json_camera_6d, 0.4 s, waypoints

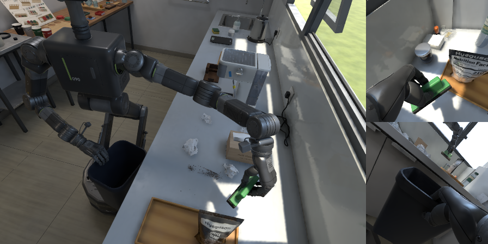R -409 197 1068, 32 78 53, 87 -2 -49, 0, tips 14 38 124, 20 54 125, 5 53 125, -12 53 121, -27 62 108. L 212 220 667, -37 67 64, -59 -70 40, 12, tips 15 -31 124, 18 -59 126, 4 -58 125, -12 -55 122, -28 -54 109. Base. Camera 1583, 7 -73 -68
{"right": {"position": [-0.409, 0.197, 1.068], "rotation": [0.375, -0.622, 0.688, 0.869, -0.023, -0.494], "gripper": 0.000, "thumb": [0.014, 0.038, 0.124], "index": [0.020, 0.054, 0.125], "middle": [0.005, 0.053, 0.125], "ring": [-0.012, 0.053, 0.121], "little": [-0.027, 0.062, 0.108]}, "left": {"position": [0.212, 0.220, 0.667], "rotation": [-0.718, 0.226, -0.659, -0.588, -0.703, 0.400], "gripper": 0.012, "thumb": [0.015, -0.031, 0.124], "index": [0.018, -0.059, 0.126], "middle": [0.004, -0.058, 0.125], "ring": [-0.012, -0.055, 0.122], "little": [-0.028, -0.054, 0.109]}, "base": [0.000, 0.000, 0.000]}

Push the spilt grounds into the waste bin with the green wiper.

{"right": {"position": [-0.408, 0.196, 1.066], "rotation": [0.374, -0.621, 0.689, 0.866, -0.032, -0.500], "gripper": 0.000, "thumb": [0.019, 0.073, 0.105], "index": [0.020, 0.039, 0.119], "middle": [0.005, 0.044, 0.120], "ring": [-0.011, 0.048, 0.119], "little": [-0.027, 0.061, 0.108]}, "left": {"position": [0.214, 0.222, 0.668], "rotation": [-0.717, 0.226, -0.659, -0.587, -0.705, 0.397], "gripper": 0.000, "thumb": [0.018, -0.059, 0.113], "index": [0.020, -0.038, 0.117], "middle": [0.005, -0.054, 0.124], "ring": [-0.012, -0.052, 0.121], "little": [-0.027, -0.054, 0.109]}, "base": [-0.001, -0.007, 0.011]}
